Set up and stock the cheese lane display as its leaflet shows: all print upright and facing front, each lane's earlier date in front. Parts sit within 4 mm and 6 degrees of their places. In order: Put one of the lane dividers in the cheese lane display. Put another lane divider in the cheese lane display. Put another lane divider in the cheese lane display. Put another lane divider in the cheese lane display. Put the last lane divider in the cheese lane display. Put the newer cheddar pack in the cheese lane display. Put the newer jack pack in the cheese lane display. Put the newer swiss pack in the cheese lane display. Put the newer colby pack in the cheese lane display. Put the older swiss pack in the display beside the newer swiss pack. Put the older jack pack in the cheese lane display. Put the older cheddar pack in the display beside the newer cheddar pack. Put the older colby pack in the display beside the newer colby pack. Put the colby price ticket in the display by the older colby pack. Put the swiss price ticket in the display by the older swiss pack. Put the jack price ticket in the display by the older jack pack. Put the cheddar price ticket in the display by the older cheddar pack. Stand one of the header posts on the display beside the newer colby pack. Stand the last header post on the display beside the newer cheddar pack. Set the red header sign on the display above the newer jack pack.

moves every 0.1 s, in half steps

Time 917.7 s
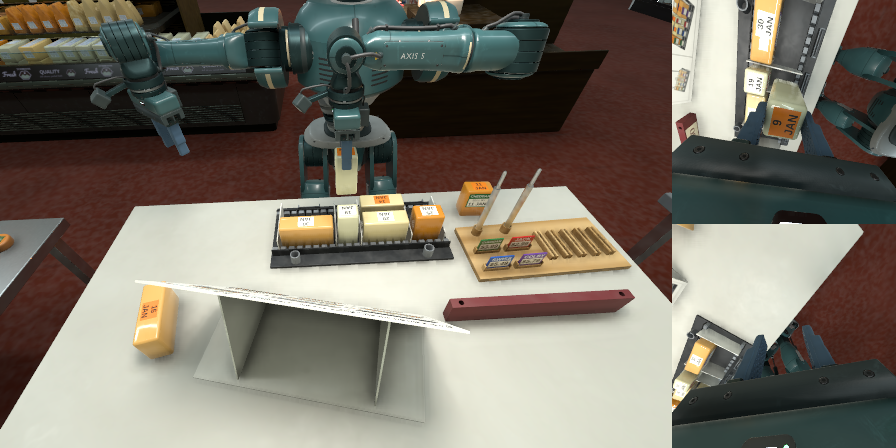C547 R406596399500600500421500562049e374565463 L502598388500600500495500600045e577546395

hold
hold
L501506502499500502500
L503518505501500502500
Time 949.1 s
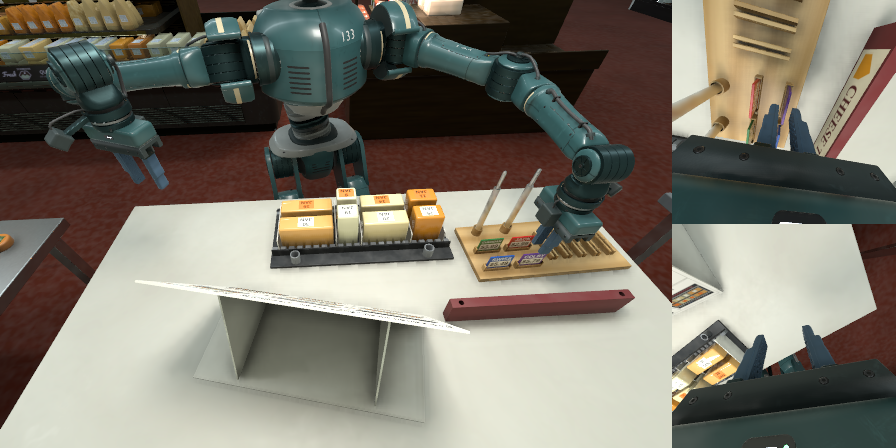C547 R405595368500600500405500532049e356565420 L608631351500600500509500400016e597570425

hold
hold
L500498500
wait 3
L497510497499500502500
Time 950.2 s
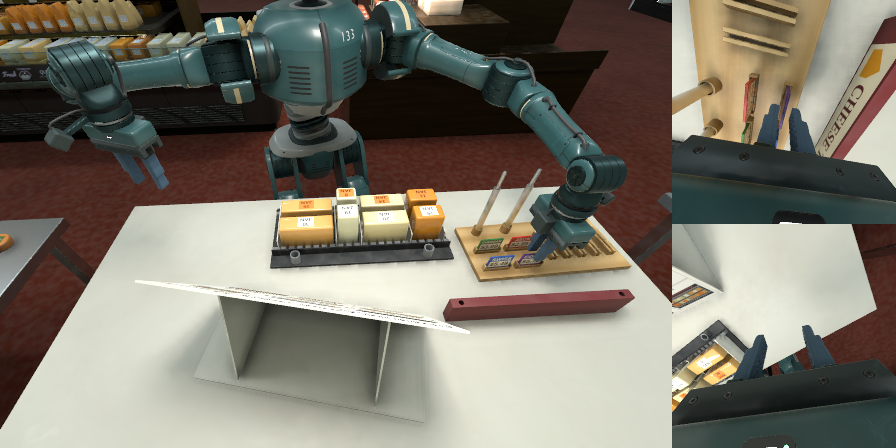C547 R405595368500600500405500532049e356565420 L607637350499600500509500400016e595573424

L502526501
L500514500
hold
hold
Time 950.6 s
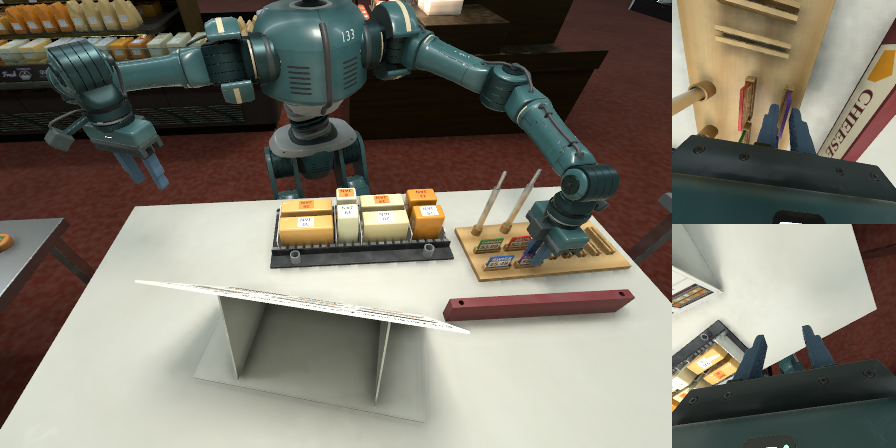C547 R405595368500600500405500532049e356565420 L607640350499600500509500400016e595575424

hold
L500500500500500500484
hold
hold
hold
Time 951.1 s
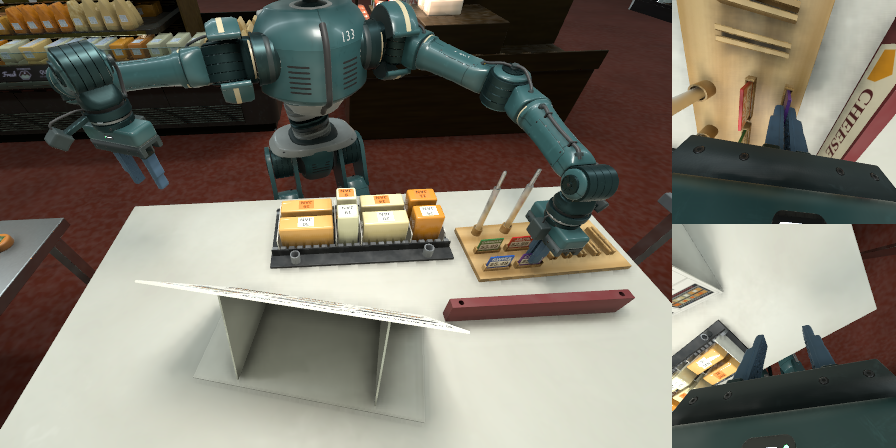C547 R405595368500600500405500532049e356565420 L607640350499600500509500400003e595575424

L500498500
L500484500
L500468500
L500446500
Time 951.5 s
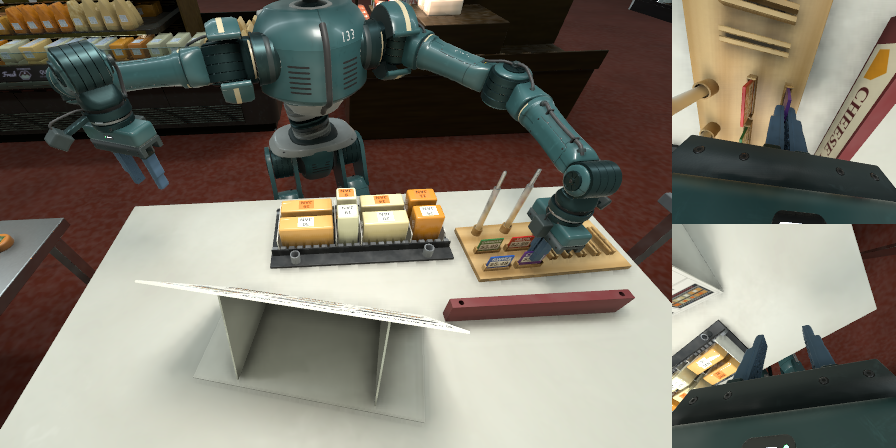C547 R405595368500600500405500532049e356565420 L607637350499600500509500400003e595573424

L498430501500504500500
L483414507500512500500e517454513
L469404513500522500500
L449408522502536501500
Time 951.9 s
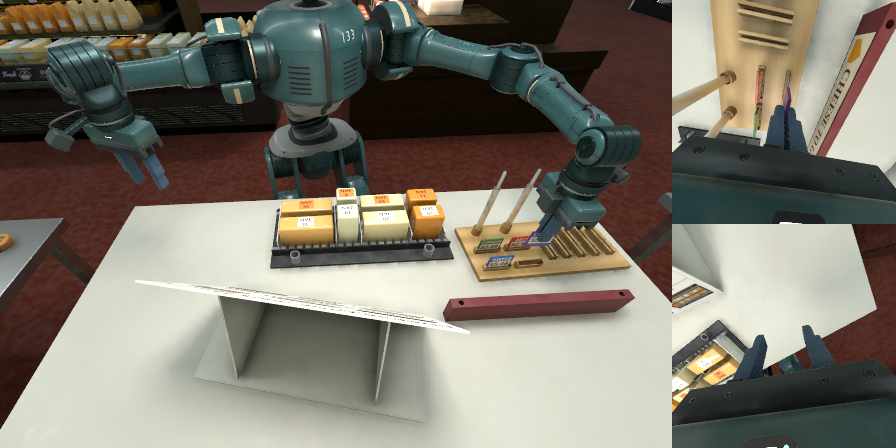C547 R405595368500600500405500532049e356566420 L603620352500600499501499400003e599565427

L431422527502548501500
L417440533502558501500
L409456537502564501500
L402470541501570502500
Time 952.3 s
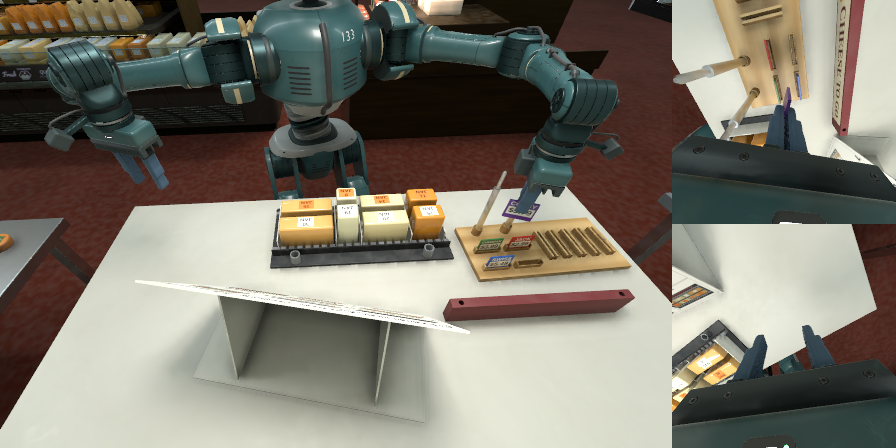C547 R405595368500600500405500532049e356566420 L587606358500600500461500408003e602560431

L399480542501572502500e505486510
L397490542502574501500
L395496541500574500500
L393500541502574501500
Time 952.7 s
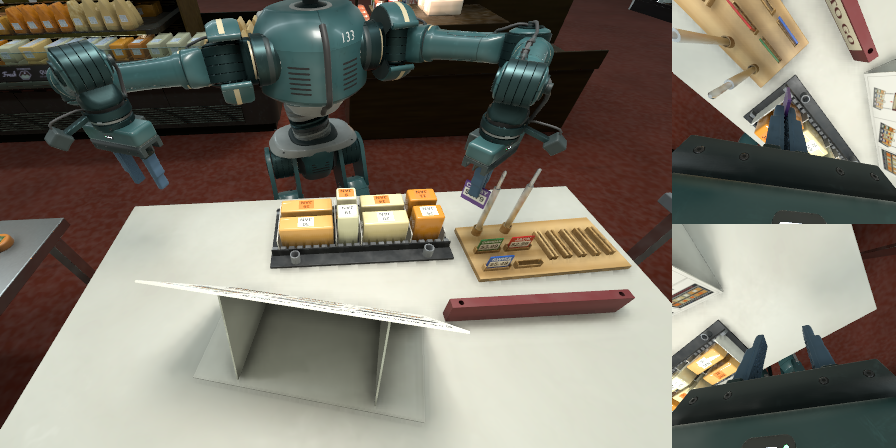C547 R405595368500600500405500532049e356566420 L566603367500600500420500440003e602558432

L395500541502572501500
L397500542502572501500
L397500542501574502500
L397502542501574502500e469498465
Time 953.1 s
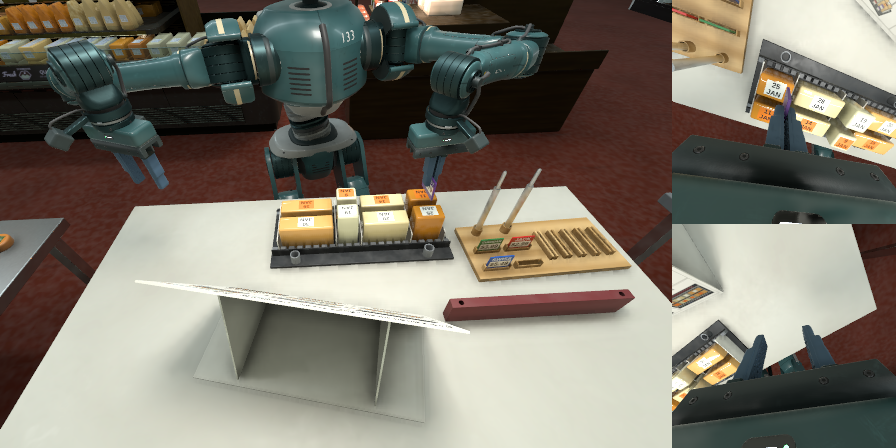C547 R405595368500600500405500532049e356566420 L544603376500600500401500489003e598558427

L397502542500572500500e462494461
L397500542500572500500e453494456
L397500542502574501500e447498455
L397502542502574501500e443496455
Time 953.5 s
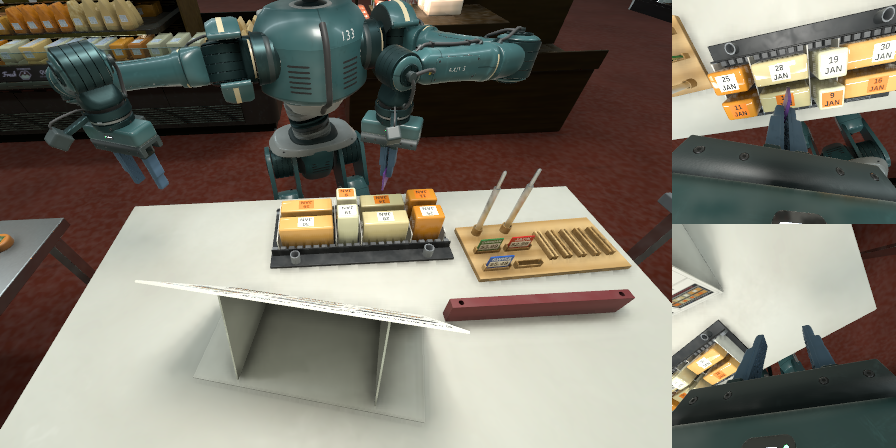C547 R405595368500600500405500532049e356565420 L522603384500600500409500542003e589557418

L397506544500572500500e436498455
L397510542500572500500
L398516540502572501500
L402528539502568501500
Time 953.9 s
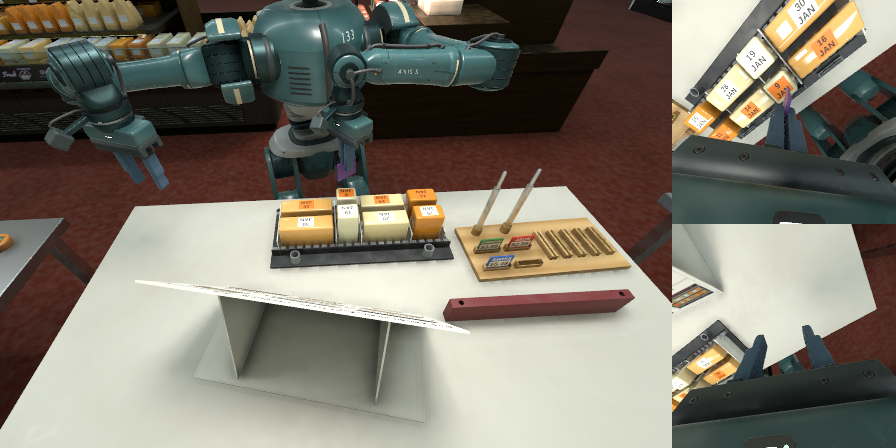C547 R405595368500600500405500532049e356566420 L501605393501600500443500582003e573558408

L407542538499566502500
L416560535499560502500
L428574530500552500500
L447586522500538500500
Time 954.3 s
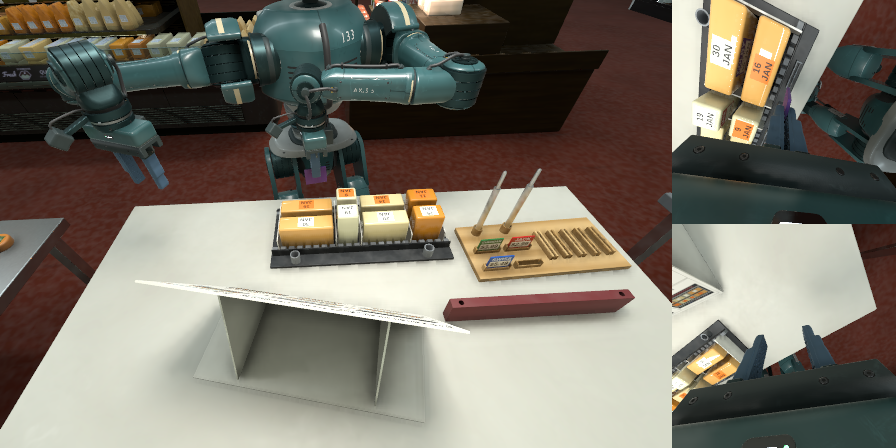C547 R405595368500600500405500532049e356566420 L483617400501600500483500599003e557564402

L466590515499524502500
L485572508499512502500
L494548505500506500500
L498524499
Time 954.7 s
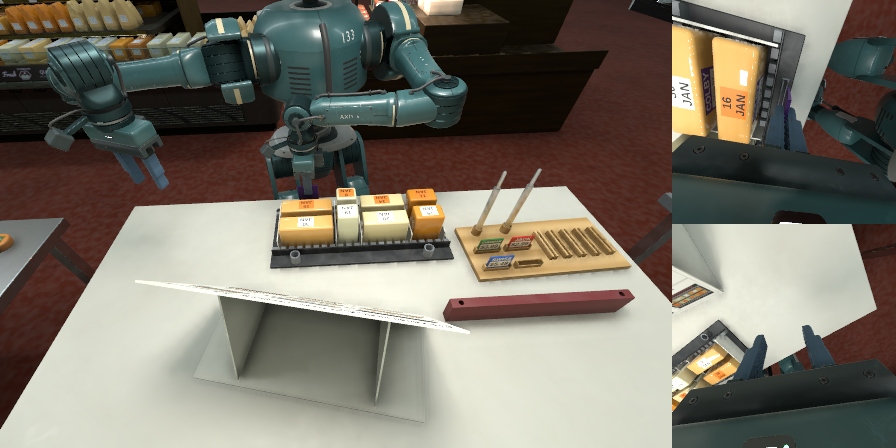C547 R405595368500600500405500532049e356566420 L478632402500600500495500600003e553572402

hold
hold
hold
L498504499499498502500
L497510497
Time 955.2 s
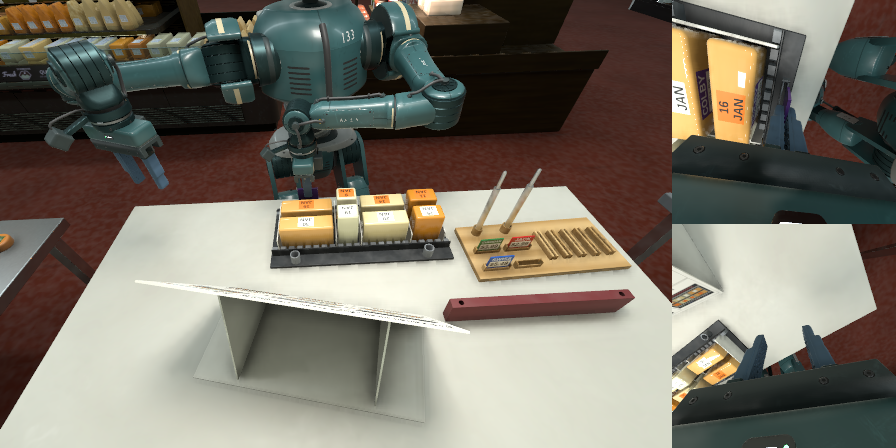C547 R405595368500600500405500532049e356566420 L478634402500600500495500600003e552573402

L499516498499498502500
L499516498
L501514498
L499510496
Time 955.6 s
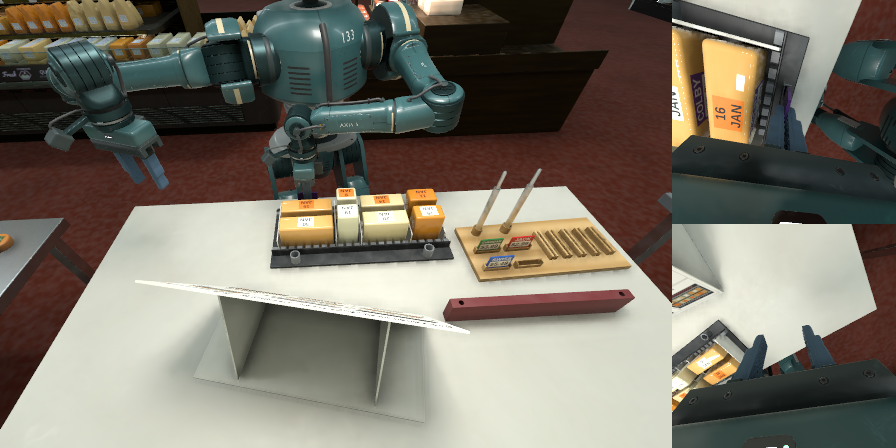C547 R405595368500600500405500532049e356566420 L477637402499600500494500600003e553575402

L499510496
L501510498
L499512502
L501512504e500498500
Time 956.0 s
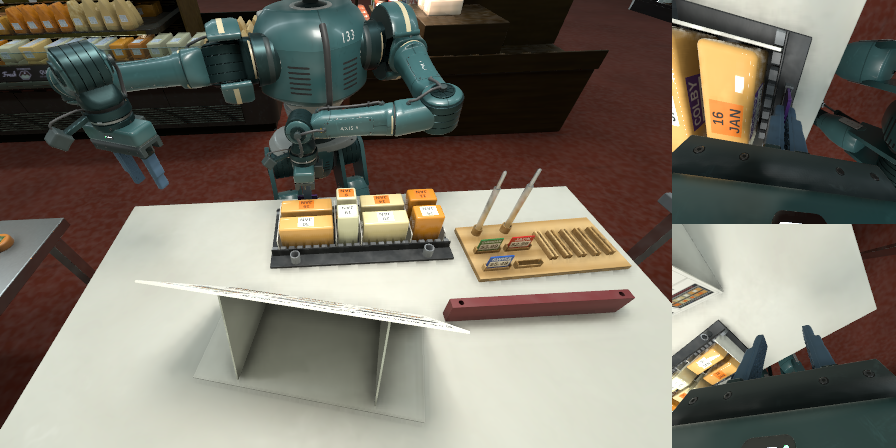C547 R405595368500600500405500532049e356566420 L477639401499600500494500600003e552576402

L499510502
L499508502
L499506502502500501500
hold
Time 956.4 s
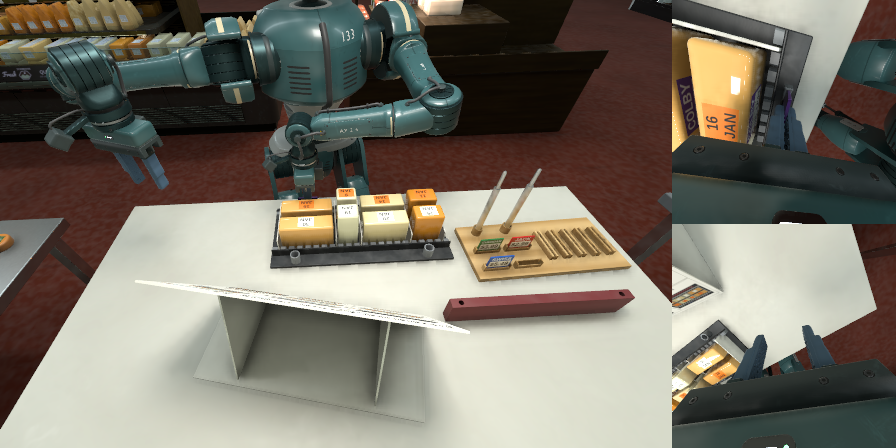C547 R405595368500600500405500532049e356565420 L477641401499600500494500600003e552576402

hold
hold
L499500502500500500513
hold
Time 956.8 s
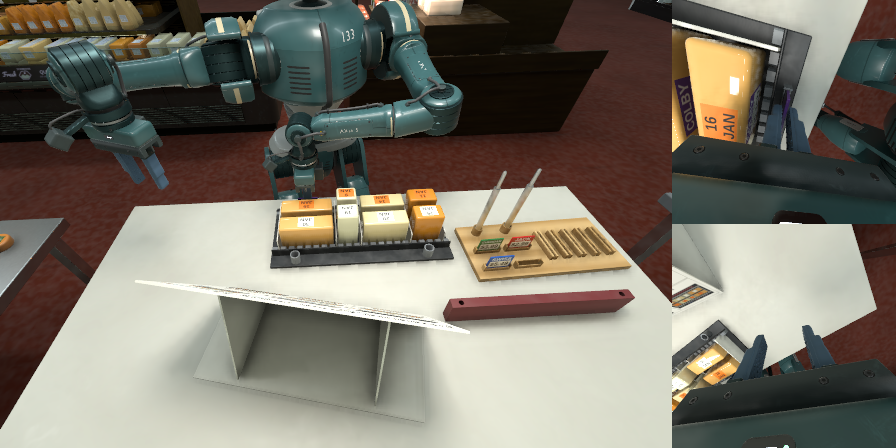C547 R405595368500600500405500532049e356565420 L477641402499600500495500600012e552576402

hold
hold
L501490498
L500476500
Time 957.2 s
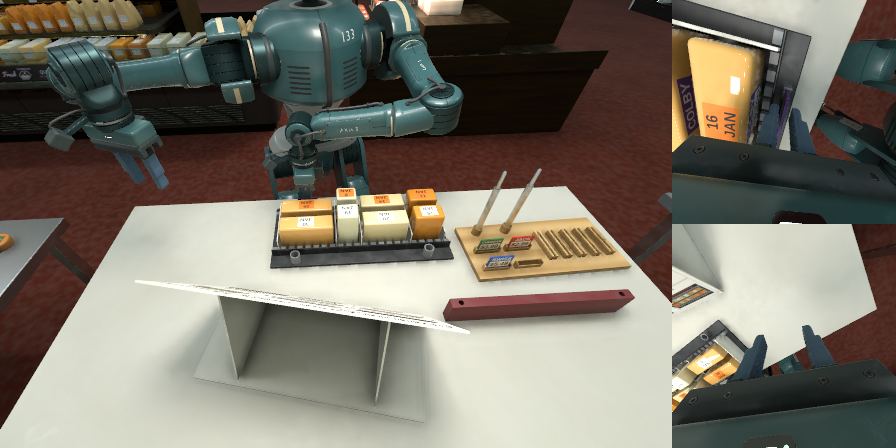C547 R405595368500600500405500532049e356565420 L477640402499600500494500600016e552576402

L500456500
L501440498500498500500
L512424493500490500500
L530410484500476500500
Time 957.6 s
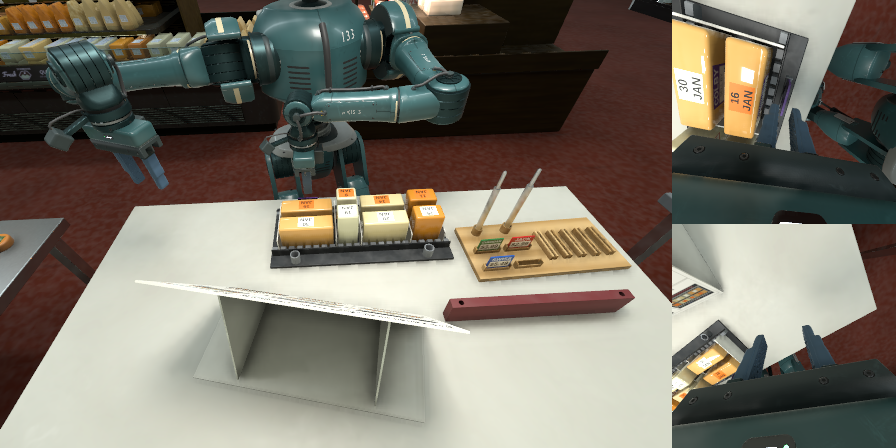C547 R405595368500600500405500532049e356565420 L479626401499600500490500599016e554570402

L552414472502456501500
L574434462502436499500
L591460455501424498500
L598480453500420500500e584486532
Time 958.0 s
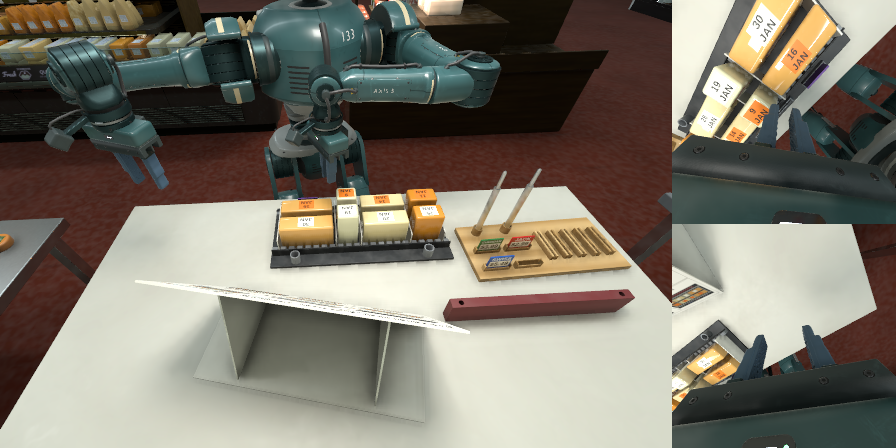C547 R405595368500600500405500532049e356565420 L495614393499600500446500584016e567563405

Re500502500 L598496453500418500500e581492535
L598508453501418498500e570500536
Re501508498 L599512451501418498500e566506537
L599512451500418500500e559506539
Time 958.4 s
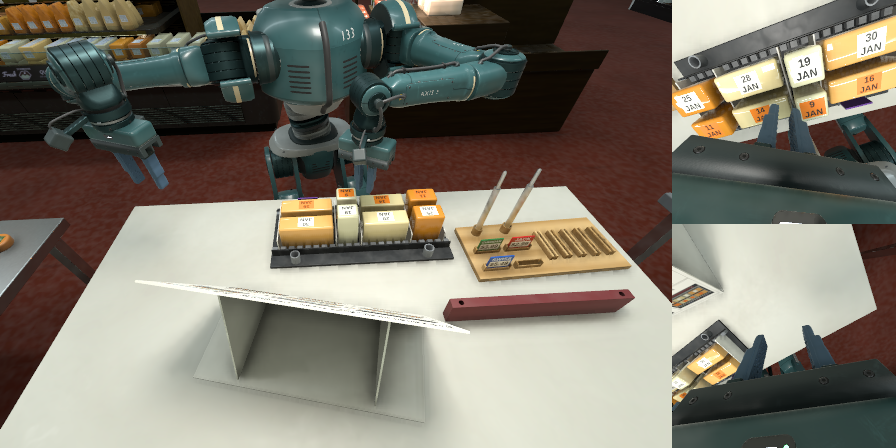C547 R405596368500600500405500532049e356565420 L516615383499600500408499539016e583563413

L599514451500418500500e555508540
L599512451500418500500e547506537
L599514451501418498500e538504533
L598514453501418498500e533504529
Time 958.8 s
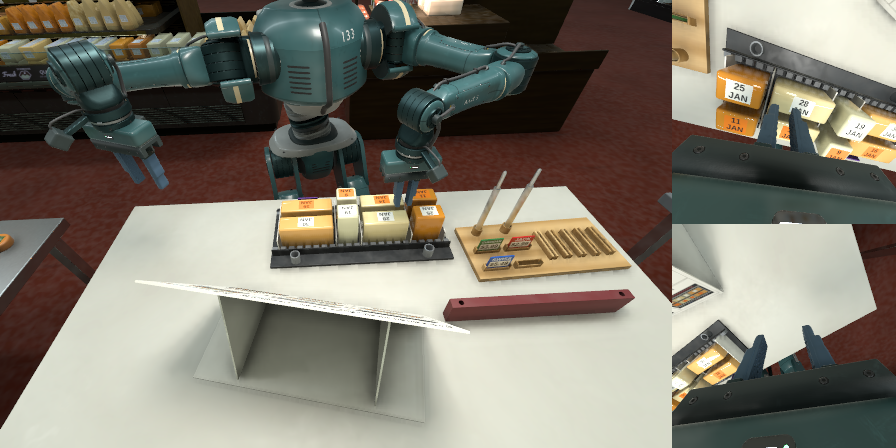C547 R405595368500600500405500532049e356566420 L537618373499600501402499480016e593564421

L598514453499418498500e528504525
L598514453499418498500e522506523
R500500500 L599514451498418499500e518502518
L599514451498418499500e511502512
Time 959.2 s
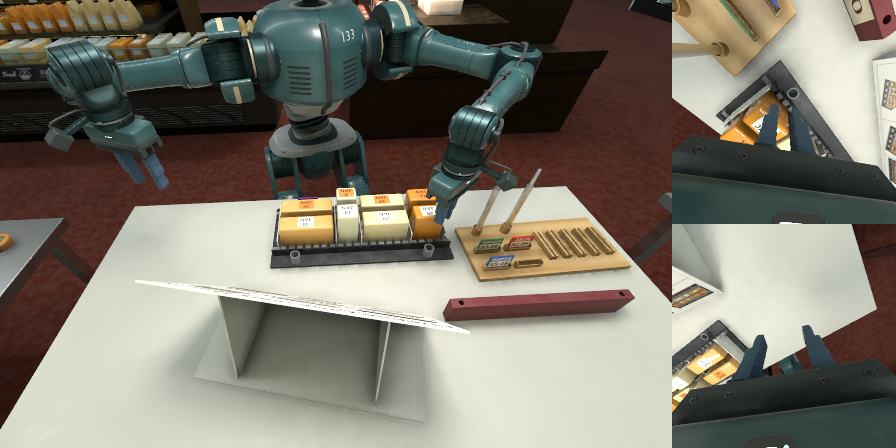C547 R405595368500600500405500532049e356566420 L555620364499600501426500433016e597565426

L599512451499418498500
L597512450499420498500
L596516452498420499500
L594522453498422499500
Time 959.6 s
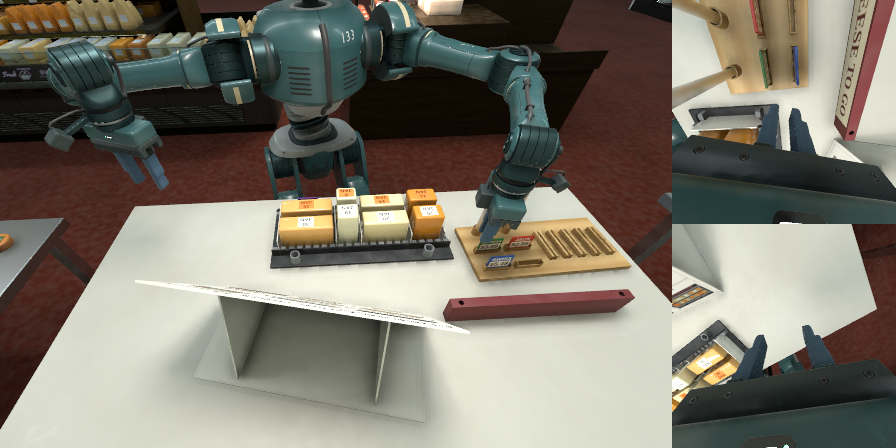C547 R405595368500600500405500532049e356566420 L578624353499600500483500401016e597567426

L576528463499436498500
L547532475499460498500
L522526488498482499500
L506514495500494500500
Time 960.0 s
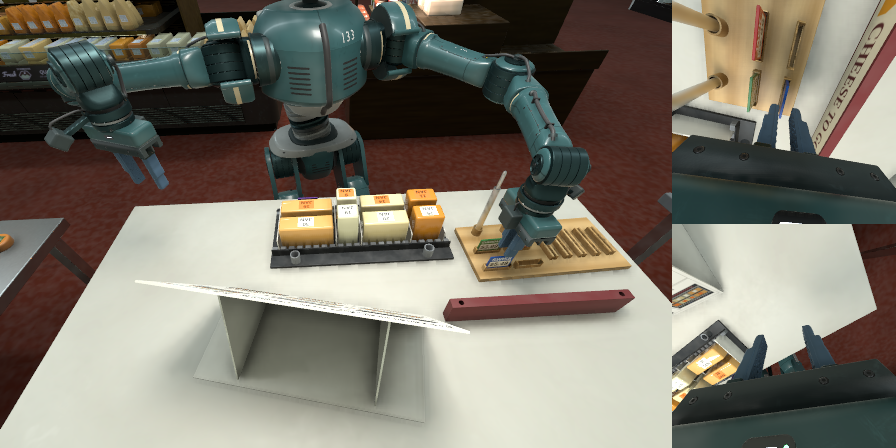C547 R405596368500600500405500532049e356566420 L588630348500600500510500400016e594570423

hold
L498500499
hold
L502506501
